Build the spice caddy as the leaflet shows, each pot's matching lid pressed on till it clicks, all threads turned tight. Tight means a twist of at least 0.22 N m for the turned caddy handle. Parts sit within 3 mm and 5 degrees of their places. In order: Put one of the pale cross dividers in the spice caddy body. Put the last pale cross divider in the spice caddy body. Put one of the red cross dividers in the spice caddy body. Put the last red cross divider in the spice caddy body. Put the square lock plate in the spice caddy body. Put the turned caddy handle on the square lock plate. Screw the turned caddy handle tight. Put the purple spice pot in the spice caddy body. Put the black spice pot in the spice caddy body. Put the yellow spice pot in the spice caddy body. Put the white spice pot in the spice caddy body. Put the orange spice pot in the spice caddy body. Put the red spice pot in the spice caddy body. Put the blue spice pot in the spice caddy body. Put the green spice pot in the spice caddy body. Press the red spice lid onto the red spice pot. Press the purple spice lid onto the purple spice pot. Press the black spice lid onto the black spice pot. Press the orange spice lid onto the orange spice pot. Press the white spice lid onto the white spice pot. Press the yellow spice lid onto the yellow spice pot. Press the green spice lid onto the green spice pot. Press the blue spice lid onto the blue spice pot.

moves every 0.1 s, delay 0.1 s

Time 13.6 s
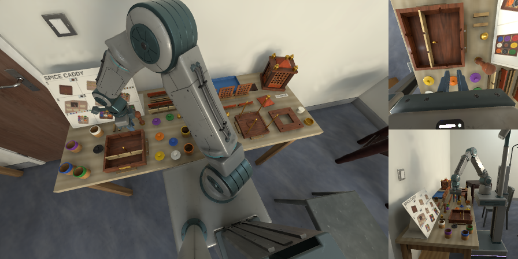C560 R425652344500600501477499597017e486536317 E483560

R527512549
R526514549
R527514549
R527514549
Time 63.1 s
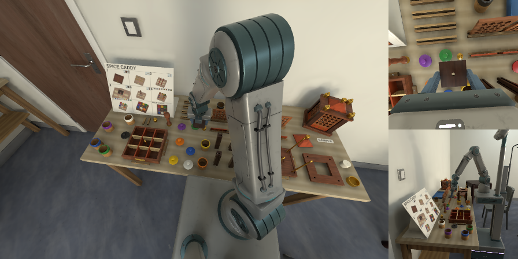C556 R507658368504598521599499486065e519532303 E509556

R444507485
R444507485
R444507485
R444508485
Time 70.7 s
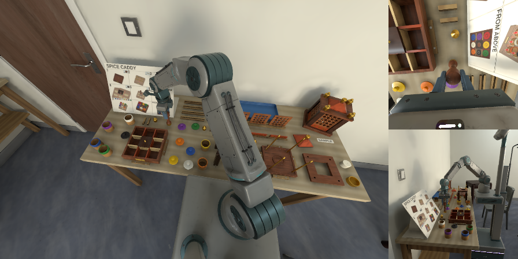C556 R460663386500600501514499599033e508557330 E509556

R495459494500486500500
R493466489500477500500
R490476486500471500500
R489484486500469500500
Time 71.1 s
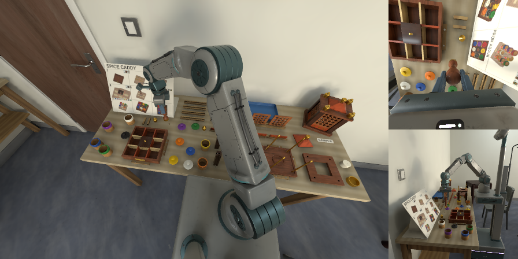C556 R458648383500600500490500599033e511551326 E509556

R489490486500468500500
R490493485500467500500
R490496485500467500500
R489498485500467500500
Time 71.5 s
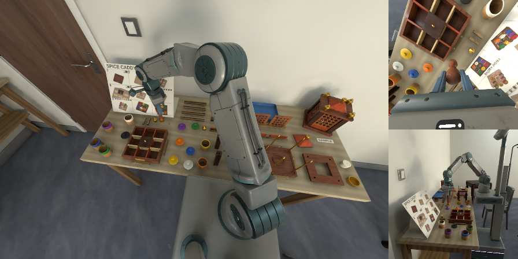C556 R453644377500600500446500584033e513548324 E509556

R489500485499468500500
R489501485499468500500
R489501485500467500500
R489502485500467500500
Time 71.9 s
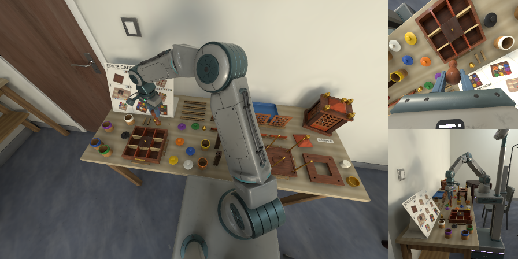C556 R449644371500600500417501556033e514549325 E509556

R489503485500467501500
R489504485500467501500
R489504485500467500500
R489503485500468500500
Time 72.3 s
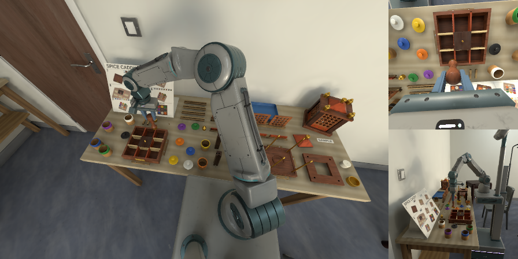C556 R444646364500600500400500505033e514550326 E509556

R489503485500468500500
R490503485500467501500
R489504485499467501500
R489504485499467500500
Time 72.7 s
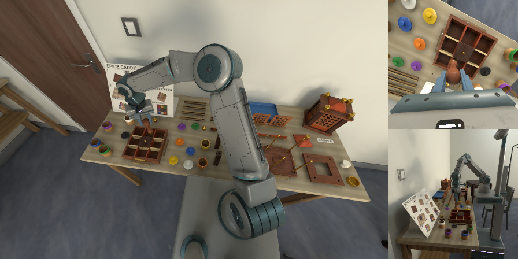C556 R440647359500600500406500465033e513552328 E509556

R489504485500467500500
R489503485500468500500
R490503486500469501500
R490503488500472501500
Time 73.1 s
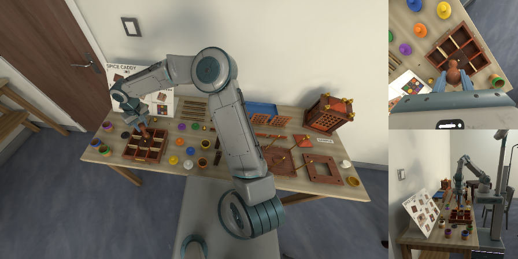C556 R434649352501600499437500422033e512555330 E509556

R493502491500479500500
R496501493500487500500
R498500497500494500500
R500500499500498500500
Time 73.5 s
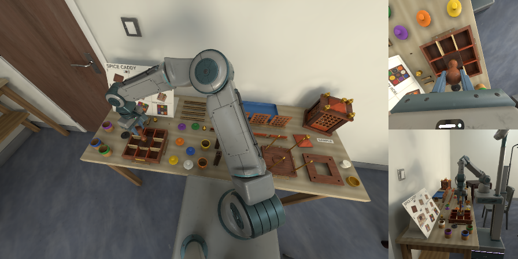C556 R432650349500600499460500408033e511557331 E509556

hold
hold
R500503500
R500508500
R500510499
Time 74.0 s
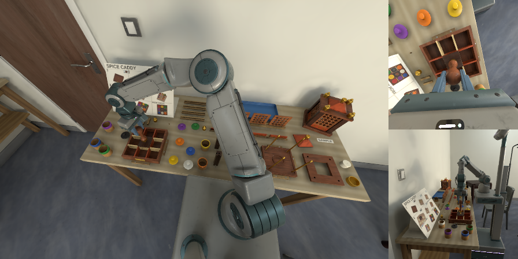C556 R432650349500600499461500408033e510557331 E509556

R500509499
R500507500
R500507500
hold
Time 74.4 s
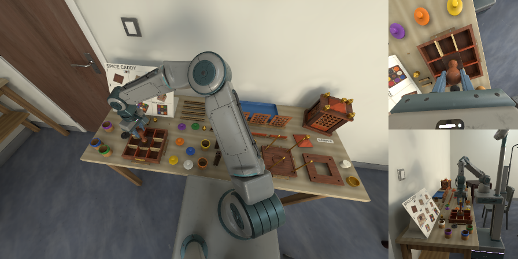C556 R432654348501600499461500408033e509559332 E509556

hold
R501502500500507500500
R501502500500518500500
R501502499500534500500
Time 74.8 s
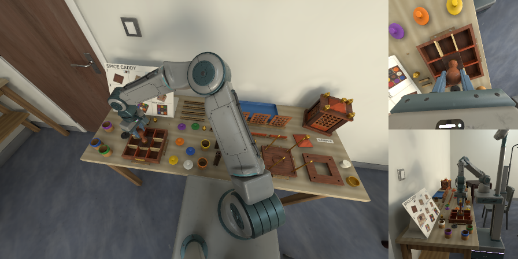C556 R431654349500600499458499409033e509559332 E509556

R501502499500547500500
R501502499500554500500
R501502500500556500500
R501502500500557500500
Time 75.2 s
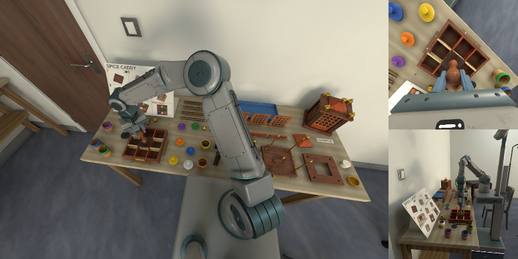C556 R432654349499600500414499448033e507555328 E509556

R501502500500557500500
R501502500500556500500
R501502500500556500500
R501502500500557500500
